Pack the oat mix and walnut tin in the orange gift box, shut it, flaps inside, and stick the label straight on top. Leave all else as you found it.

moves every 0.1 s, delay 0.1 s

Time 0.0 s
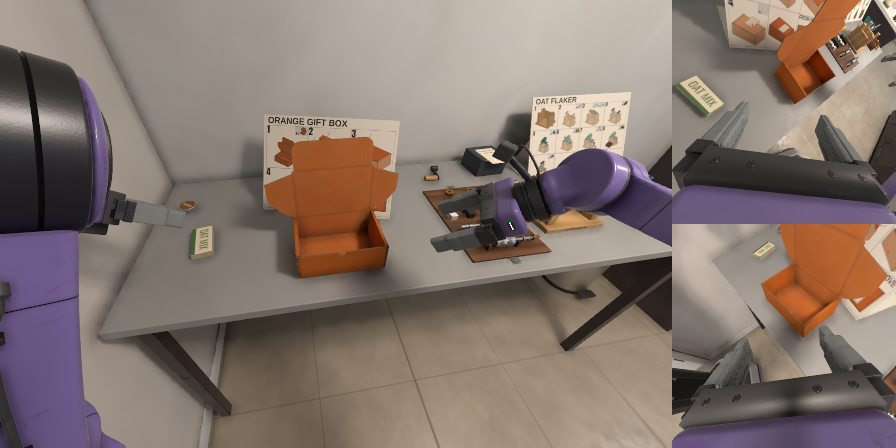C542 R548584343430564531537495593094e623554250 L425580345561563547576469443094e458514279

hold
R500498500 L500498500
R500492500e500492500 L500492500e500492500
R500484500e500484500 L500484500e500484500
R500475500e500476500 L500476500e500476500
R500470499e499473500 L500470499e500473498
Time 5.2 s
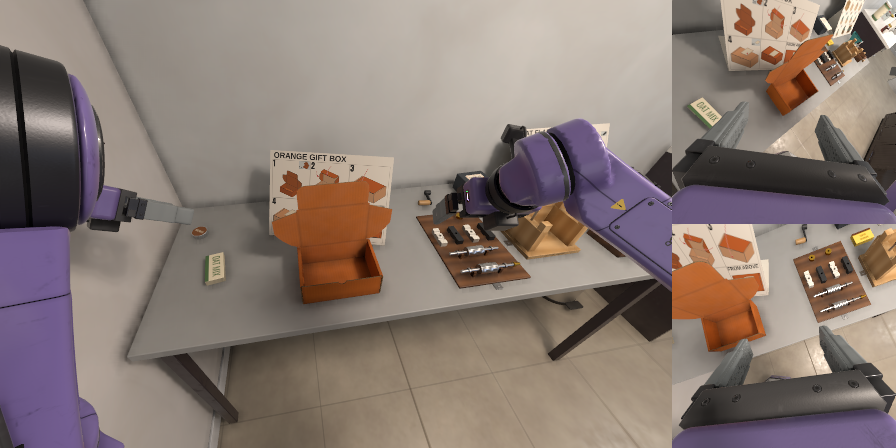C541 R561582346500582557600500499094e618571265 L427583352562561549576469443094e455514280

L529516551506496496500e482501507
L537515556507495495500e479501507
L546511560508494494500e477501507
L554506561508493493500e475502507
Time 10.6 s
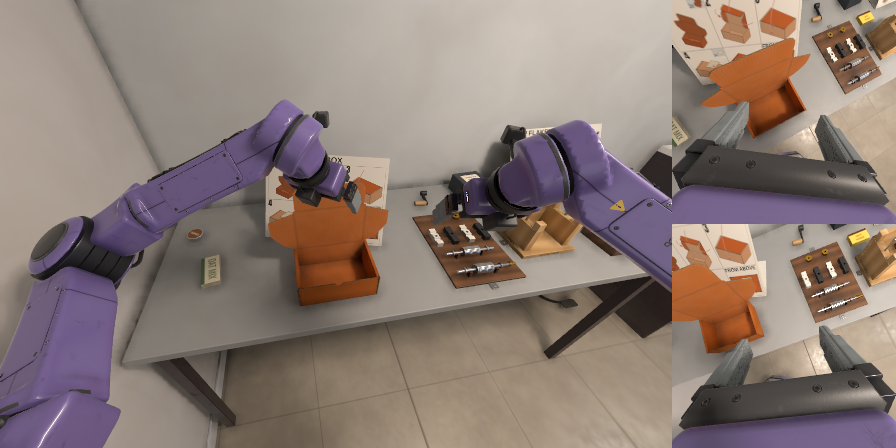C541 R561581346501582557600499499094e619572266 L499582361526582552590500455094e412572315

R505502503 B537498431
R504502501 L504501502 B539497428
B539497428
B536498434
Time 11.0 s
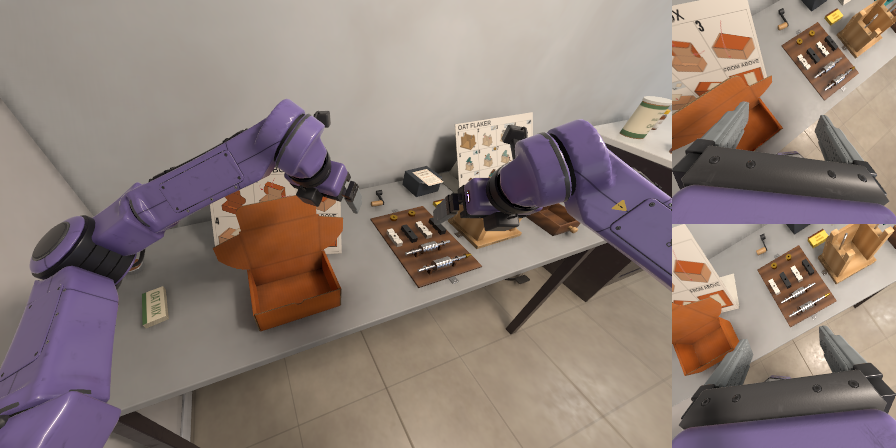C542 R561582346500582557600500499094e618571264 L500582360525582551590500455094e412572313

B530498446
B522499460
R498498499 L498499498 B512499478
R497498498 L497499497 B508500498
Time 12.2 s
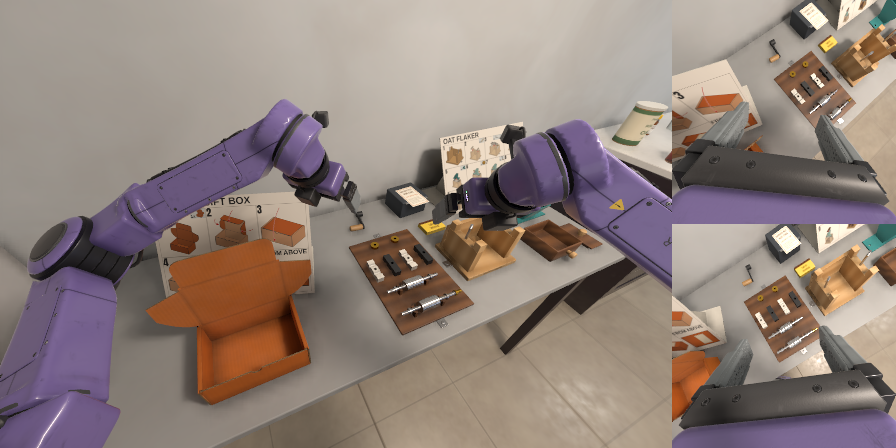C542 R560582346500582557600500499094e618571264 L499582360525582551590500456094e411572313

B549502545
B537502533
B522501519
R500497494 L500497494 B508501509
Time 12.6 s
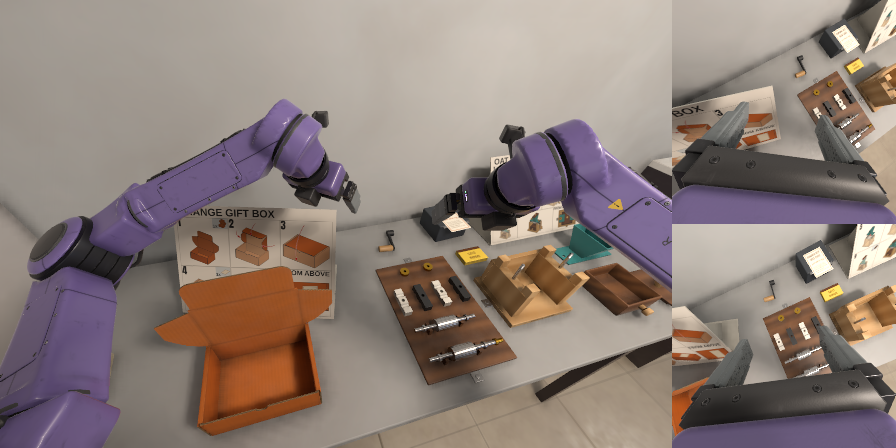C542 R560582346500582557600500499094e618571263 L499582360525582551590500455094e411572312

R501497493 B500501511
B498501524
R500499499 B499500541
R497501504 B499500554
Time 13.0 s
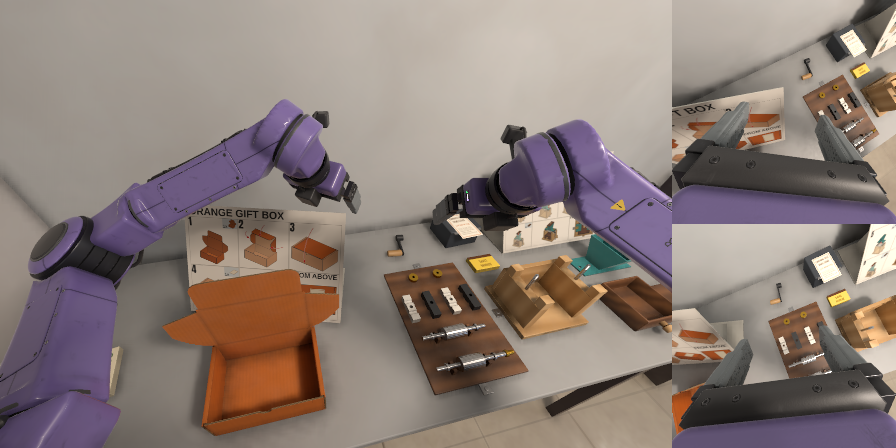C541 R561582346500582557600500499094e618572266 L499582361525582552590500455094e411572315

R496501504 L496502504 B500500566
B499500574
R498499498 L498498498500499500500 B499500579
B498500580
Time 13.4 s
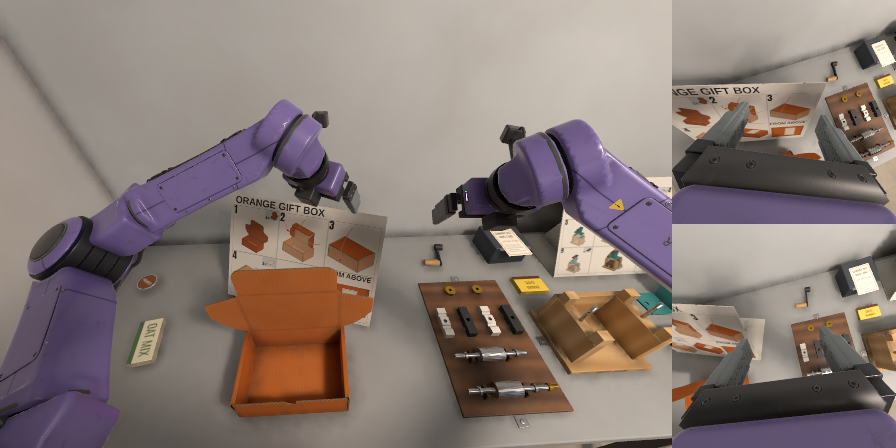C542 R560582346500582557600500499094e618571264 L499582361525582551590500456094e411572313

L500499498 B499500579
B499500574
B499500567
B499500557
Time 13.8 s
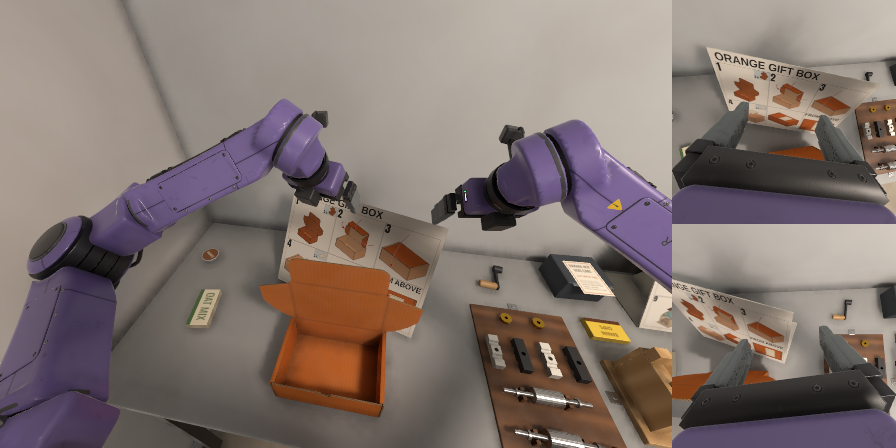C542 R560582346501582557600500499094e618571265 L499582360525582551590500456094e411572313

R501499498 L501499499 B500500544
R502499498 L502499499 B500500530
L503500500 B500500514
R503500500 L504500500500501500500
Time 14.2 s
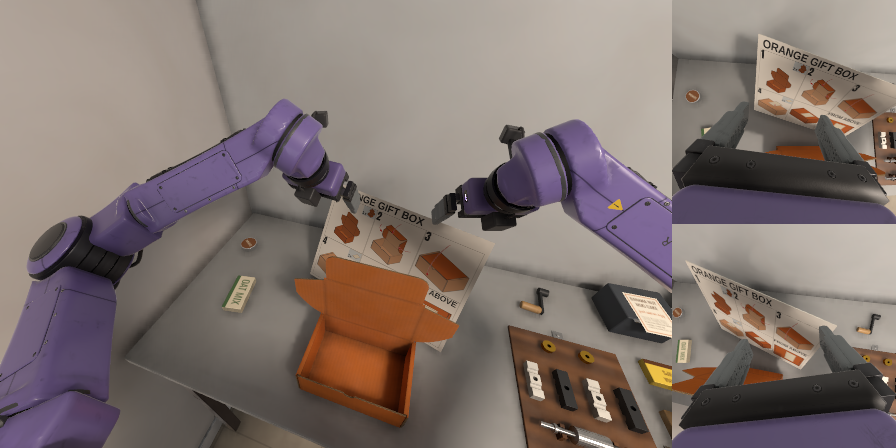C541 R561582346501582557600500499094e619571265 L499582361525582551590500456094e412572313

hold
hold
R500500499
hold
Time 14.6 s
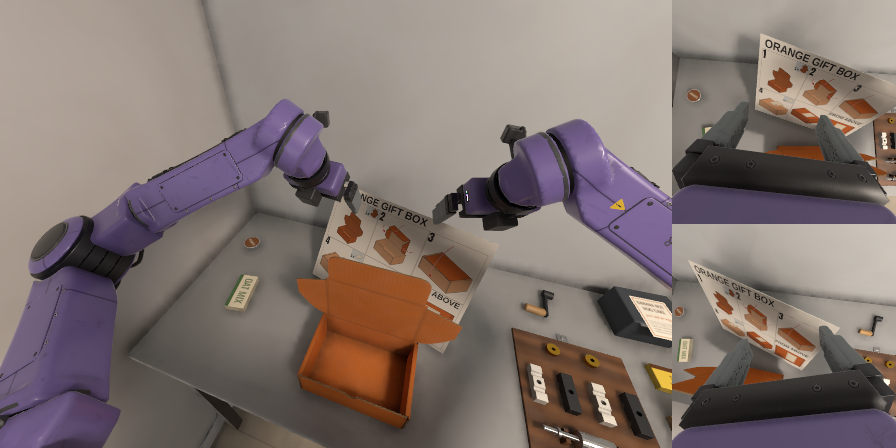C542 R561582346500582557600500499094e618571265 L499582360525582551590500455094e411572313

hold
L500500500
hold
hold
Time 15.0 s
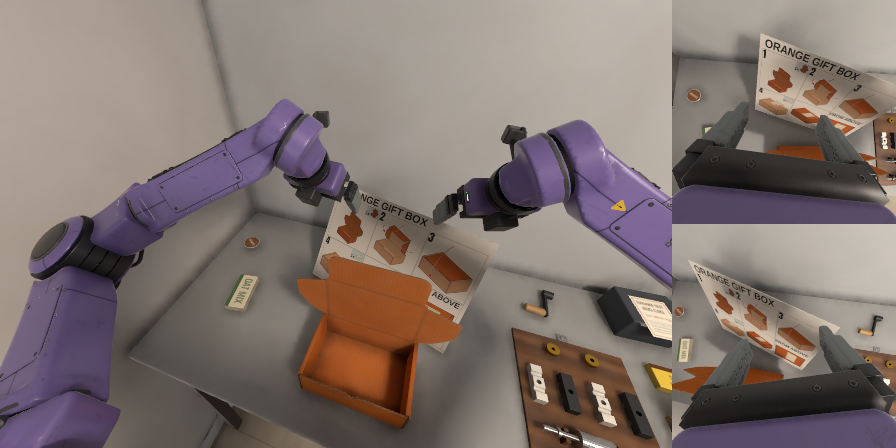C542 R561582346500582557600500499094e618571265 L499582360526582551590500455094e411572313

hold
L488510517500496500500
L476521535500491500497
L466530549500488500500
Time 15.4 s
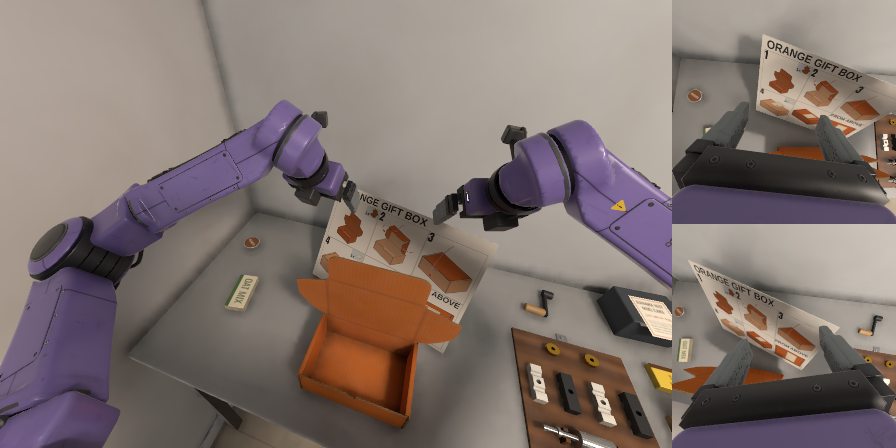C541 R561582346500582557600500499094e618571265 L497583363524582552591500458094e411572314

L463531552500487500500
L463531551501487500500
L464530549501487500497
L464532546501487500500
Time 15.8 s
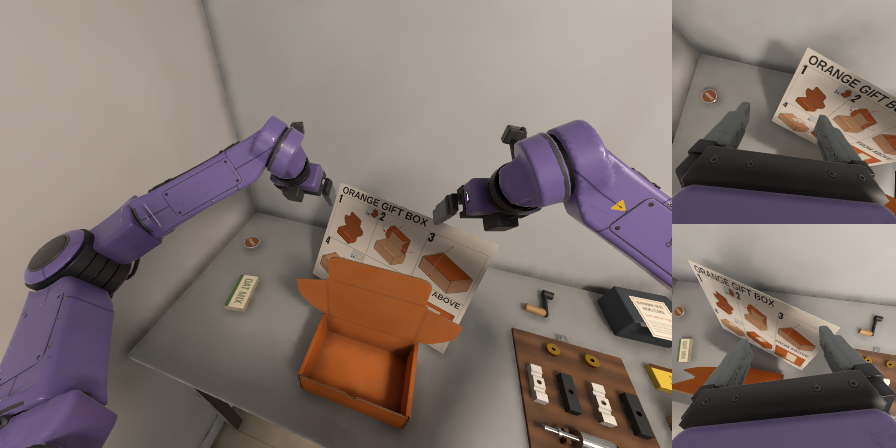C542 R561582346501582557600500499094e619571264 L485595381516582555596500472088e408577312

L463533543501487500500
L462536538501487500500e498518498
L461538534501487500500
L460541528501487500500
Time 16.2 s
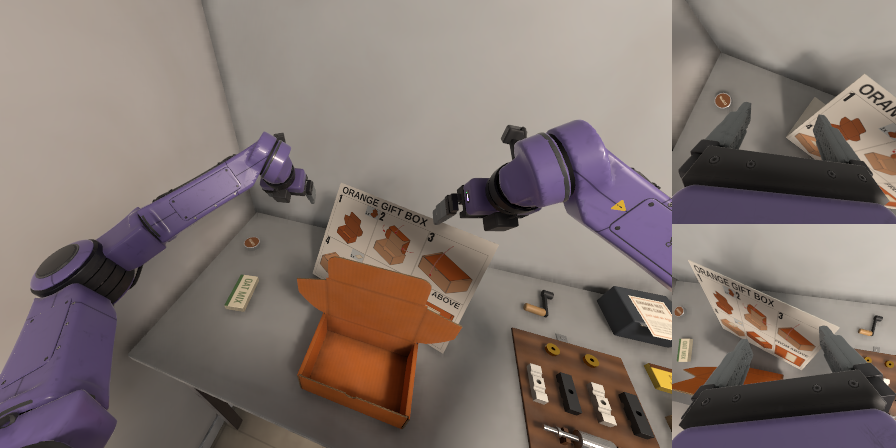C542 R561582346500582557600500499094e618571264 L472607396507582557599500488088e407582311

L460542523501487500496
L459545517501488500500
L458547513501488500495
L457549508501487500500
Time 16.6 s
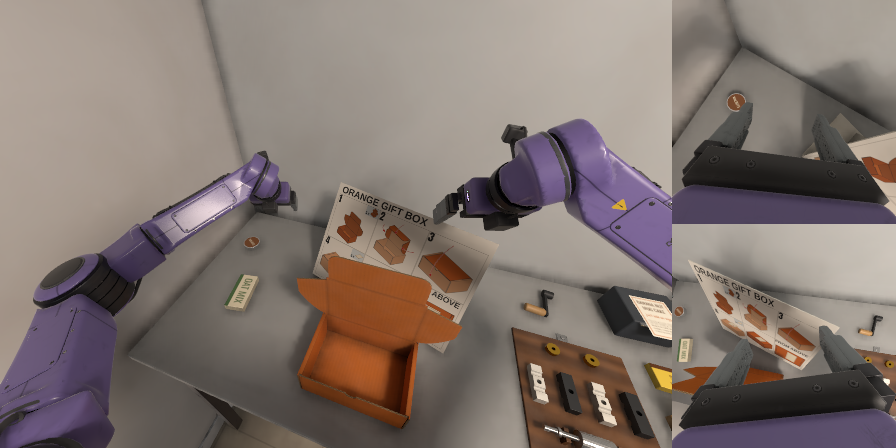C542 R561581346500582557600500499094e618571265 L457622405498582558600500503083e405588310

L456550504501487500500
L457551501501487501500e490519488
L456552500500487501497
L457552500500488500500
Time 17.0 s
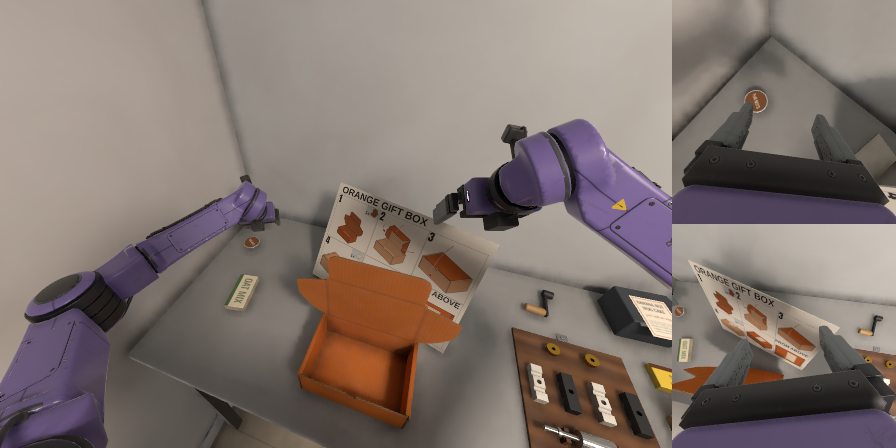C542 R561582346500582557600500499094e618571265 L442640406489581557598500519080e401594306

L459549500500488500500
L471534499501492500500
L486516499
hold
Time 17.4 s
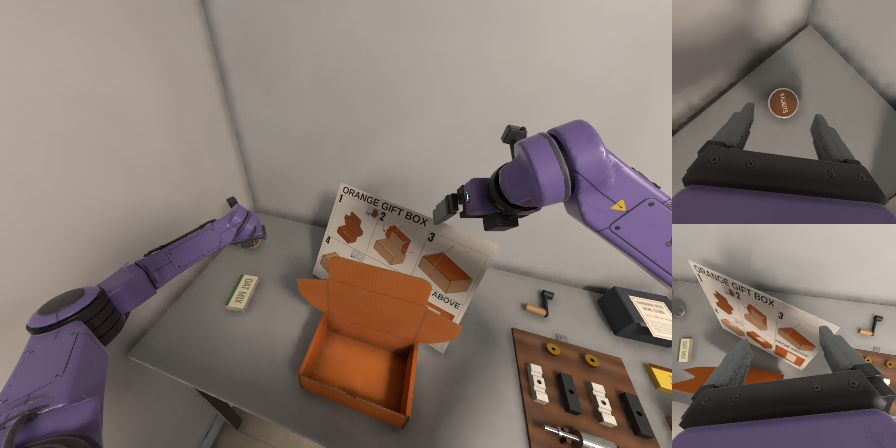C542 R561582346500582557600500499094e619571264 L429656406482581556595500532080e400599302

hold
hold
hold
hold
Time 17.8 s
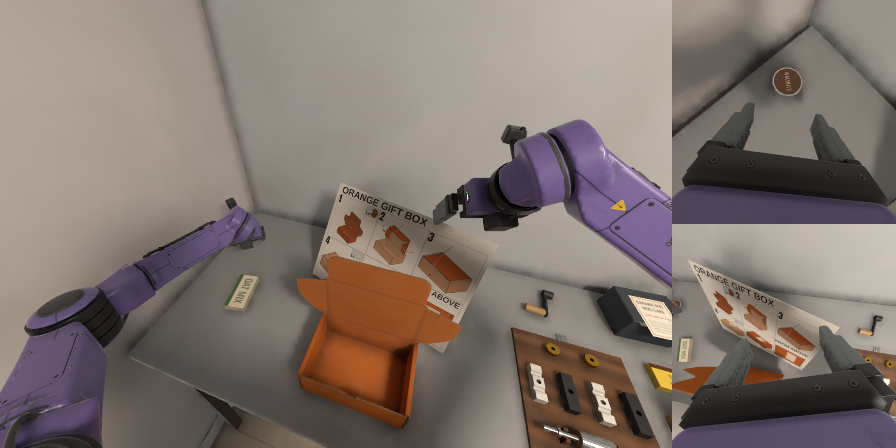C542 R561582346500582557600500499094e618571265 L428656406481581556595500532080e399600302

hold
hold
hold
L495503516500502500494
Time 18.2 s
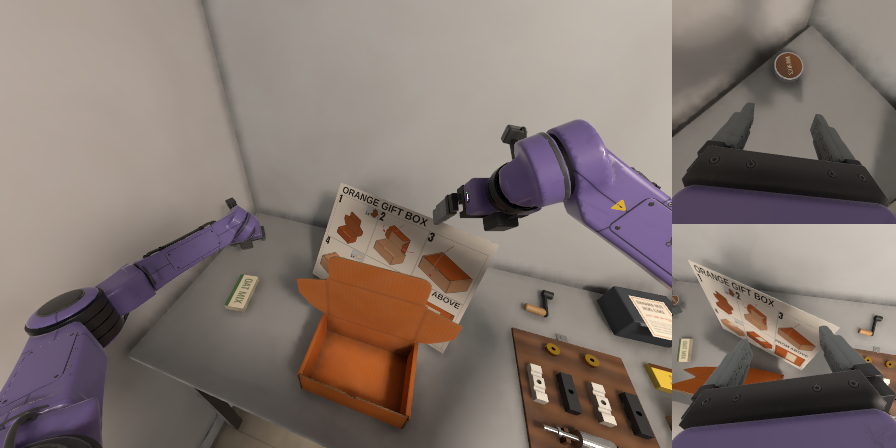C542 R561582346500582557600500499094e618571265 L428656406481581556595500532080e399600302

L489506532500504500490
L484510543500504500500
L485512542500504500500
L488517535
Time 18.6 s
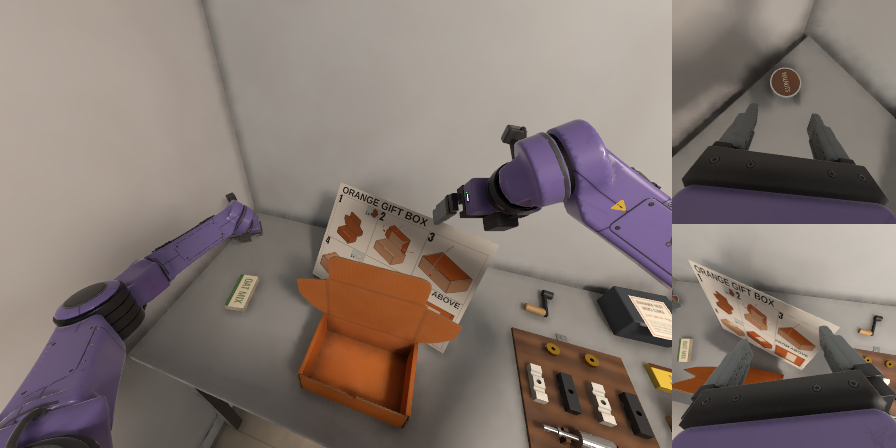C542 R561582346501582557600500499094e618571265 L425659417484581556596500528070e405601306

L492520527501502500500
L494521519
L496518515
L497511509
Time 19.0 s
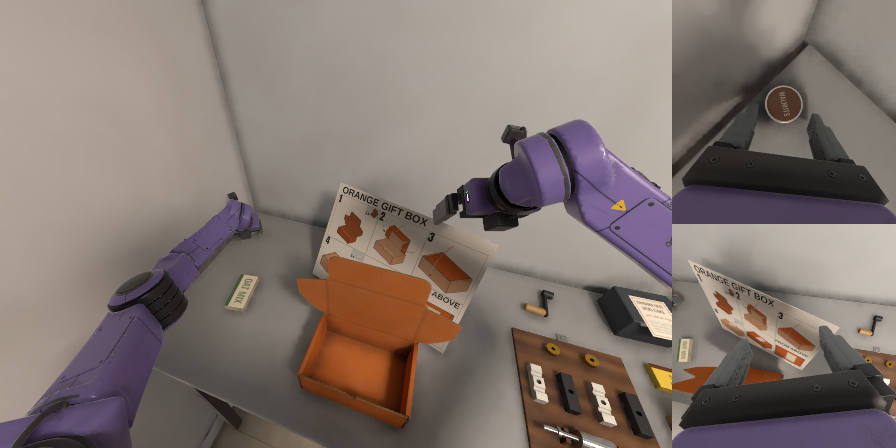C542 R561582346501582557600500499094e618571265 L422666426485581556597500526070e421602313

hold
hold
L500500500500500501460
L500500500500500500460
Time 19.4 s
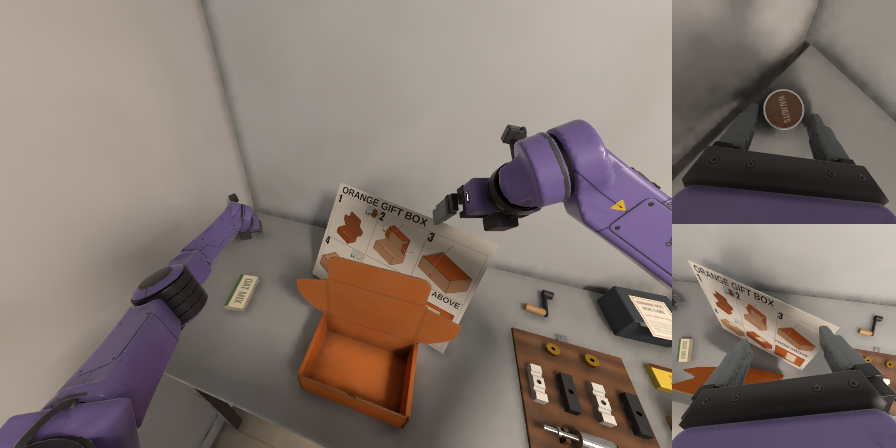C542 R561582346500582557600500499094e618571265 L421668428485581557597500526066e429601315

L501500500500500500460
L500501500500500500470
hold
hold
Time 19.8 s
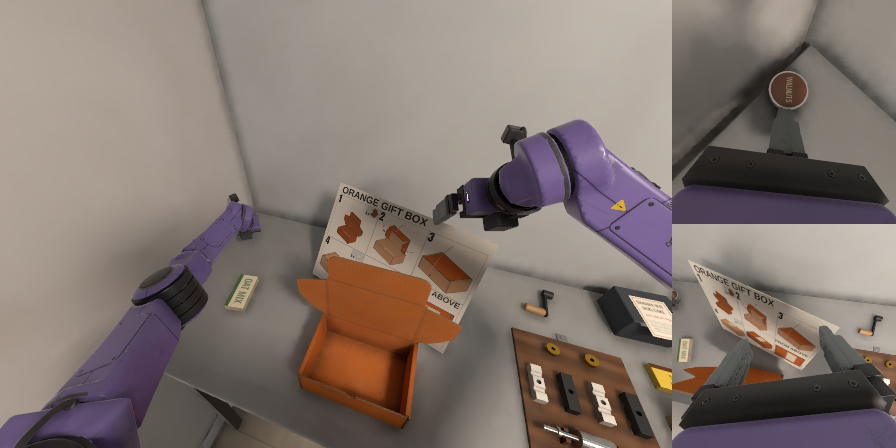C542 R561582346500582557600500499094e618571264 L421668428485581557597500526000e429601315

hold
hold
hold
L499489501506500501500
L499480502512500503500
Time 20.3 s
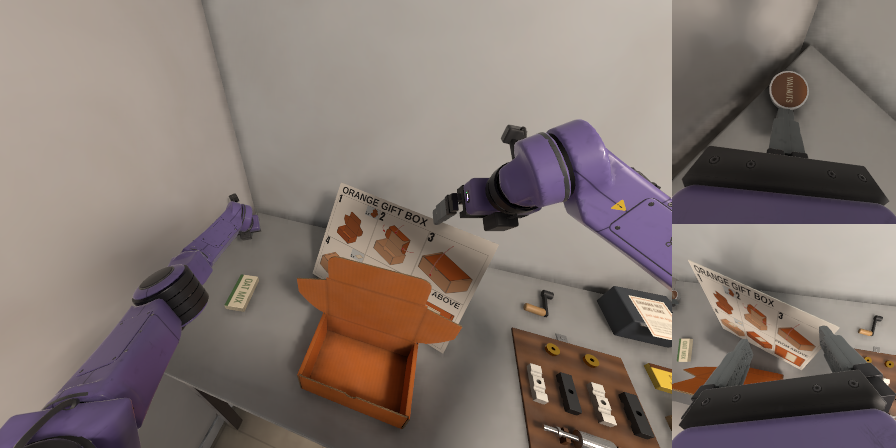C542 R561582346500582557600500499094e618571264 L421667428485580558597500526000e427602315

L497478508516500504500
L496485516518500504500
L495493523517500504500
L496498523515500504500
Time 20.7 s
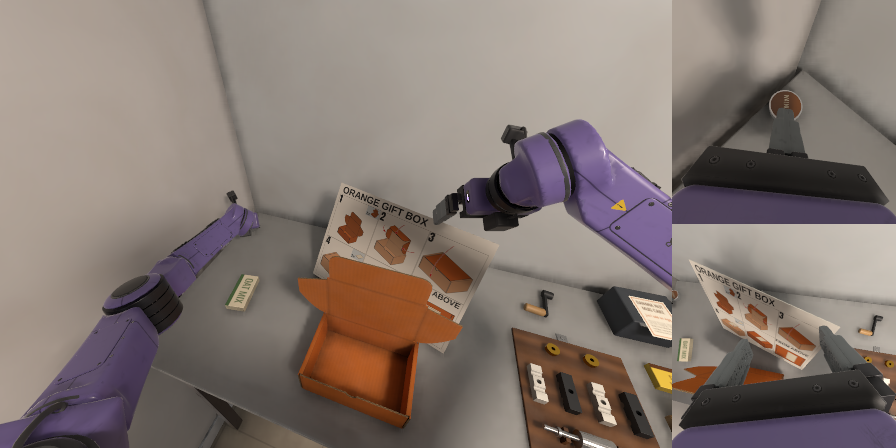C541 R561582346501582557600500499094e619571265 L420661433481566573597500526000e420604312

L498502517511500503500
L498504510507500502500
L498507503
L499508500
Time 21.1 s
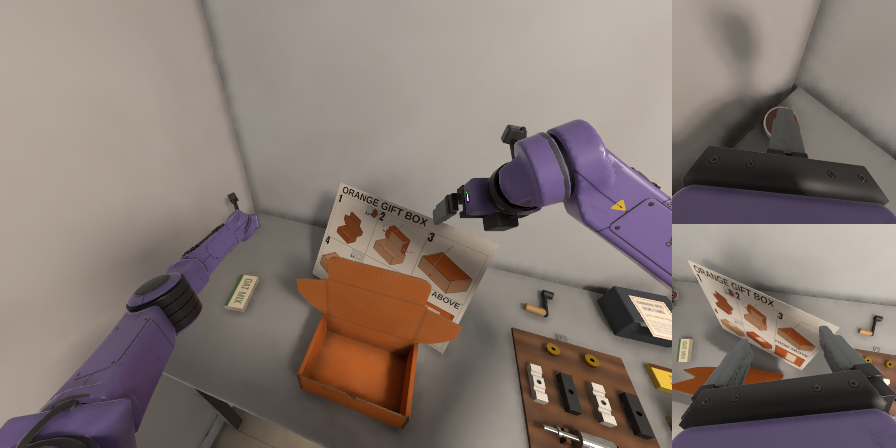C542 R561582346500582557600500499094e618571264 L419662437479558579597500526000e426605313

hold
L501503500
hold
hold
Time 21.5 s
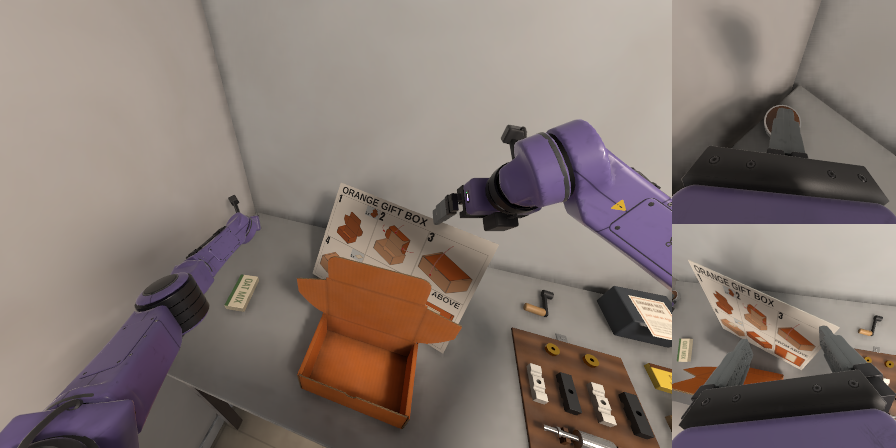C541 R561582346500582557600500499094e618571265 L419663437479557579597500526000e429605314

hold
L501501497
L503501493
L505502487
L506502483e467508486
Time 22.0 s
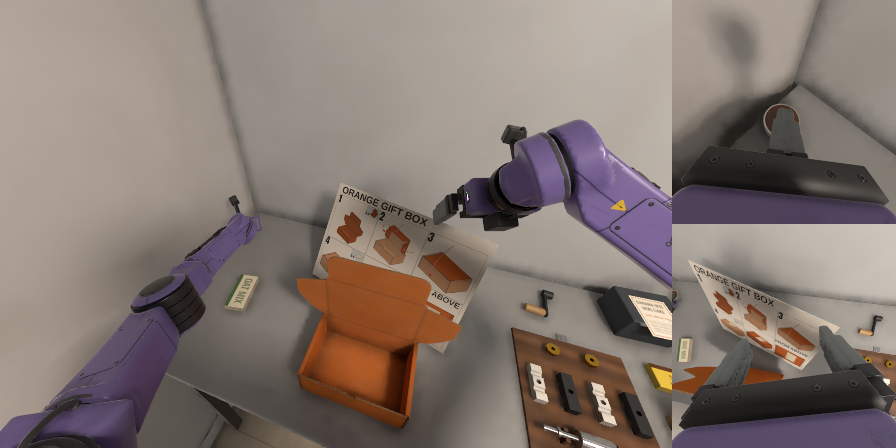C542 R561582346500582557600500499094e618571265 L419663436479557579597500526000e426606313

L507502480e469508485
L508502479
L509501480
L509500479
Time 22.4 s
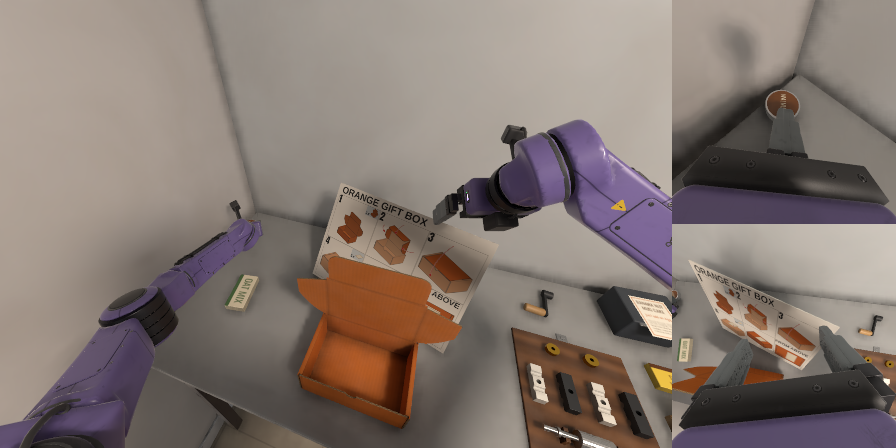C542 R561582346500582557600500499094e618571265 L422664430479557579597500526000e415608308

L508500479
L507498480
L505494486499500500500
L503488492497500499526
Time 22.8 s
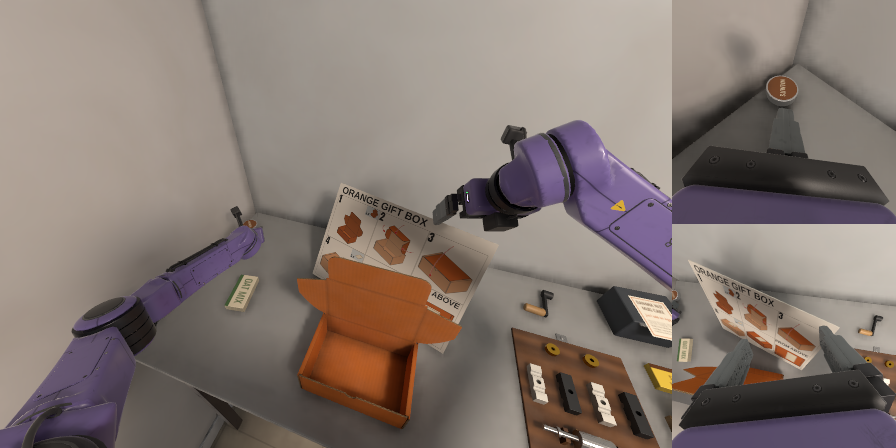C541 R561582346500582557600500499094e618571265 L425664422479557579597500526000e407609304

L502486495493500498500
L502487493489500497538
L503491490485500496500
L503492488483500496527
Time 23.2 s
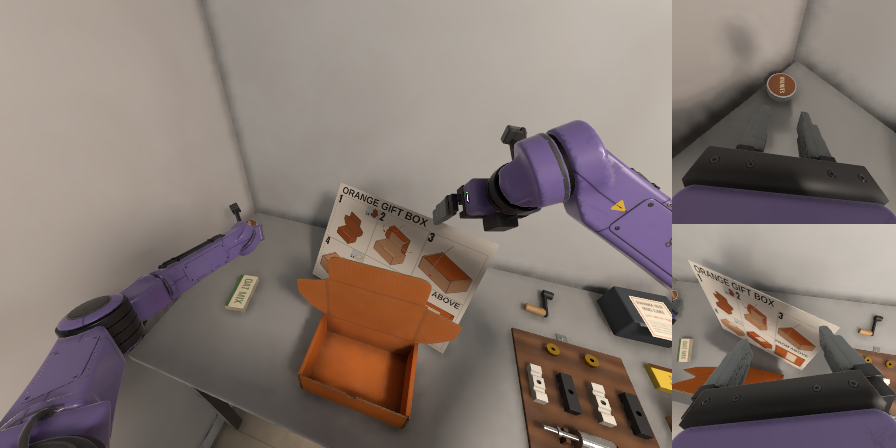C542 R561582346500582557600500499094e618571264 L426659419480564574597500526053e404604304

L504493487483500495500
L503493487484500496500
L502495491488500497500
hold
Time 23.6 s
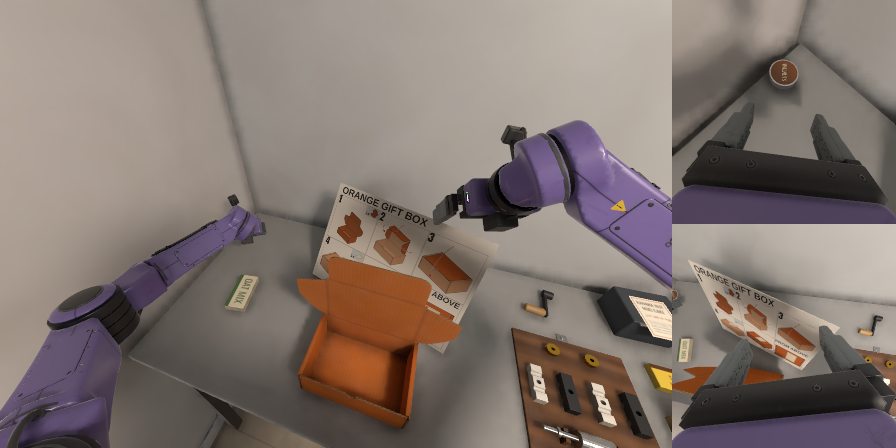C542 R561582346500582557600500499094e618571264 L427657415484577561597500526080e404601305

hold
hold
L500499500
L499499499 B500500499
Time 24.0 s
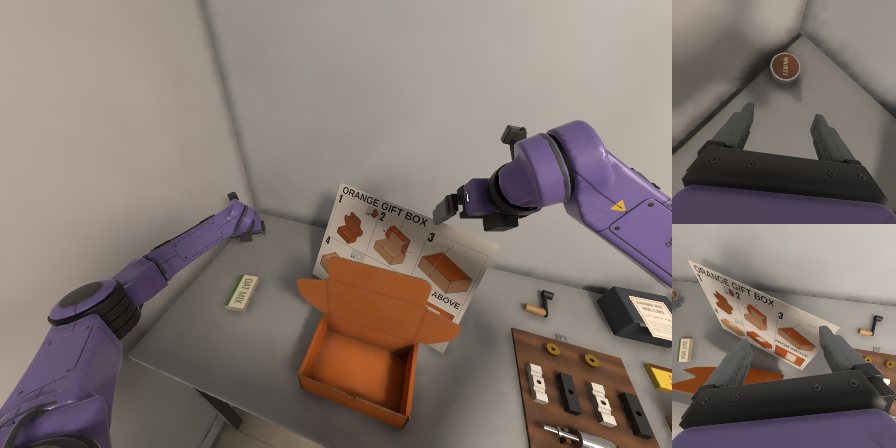C542 R561582346500582557600500499094e618571264 L427657414485581556597500526080e404600306

R501500499 B500500498
R502500499 L498500499 B500500496
R503500498500501500500 L497500499 B500500495
R504500498 L495500498500499500500 B500500493
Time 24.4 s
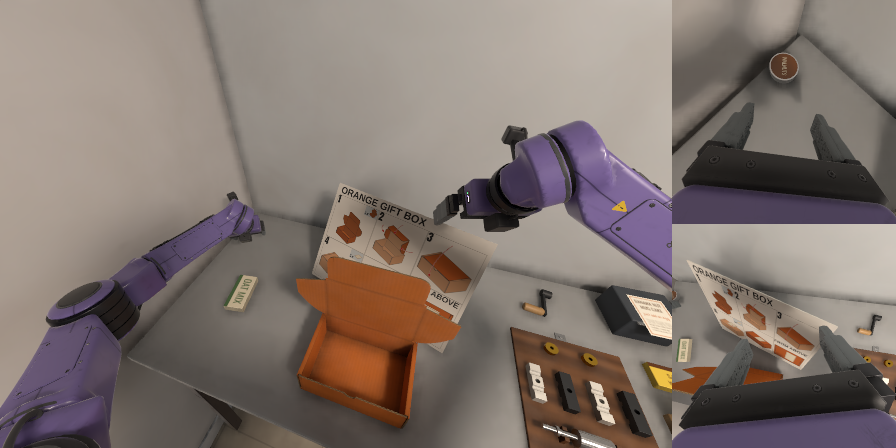C542 R561582346501582557600500499094e619571265 L427656414485581557597500526080e404600306

R504500498 L493500497 B500500492
R504500498500501500500 L491500497500498500500 B500500490
R504500498 L489500496 B500500489
R504500498 L487500495500498500500 B500500487
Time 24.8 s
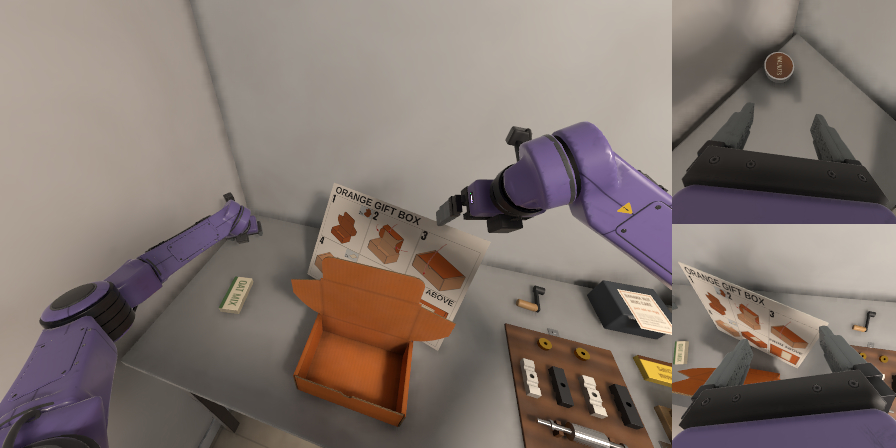C542 R562582345501582557600500498094e619572264 L424657413484581556596500527080e402599305

R504499498500501500500 L485500494500498500500 B500500486
R503499498 L482499493500497500500 B500500485
R503499498 L480500492500497500500 B500500484
R503500498 L478500491500497500500 B500500483
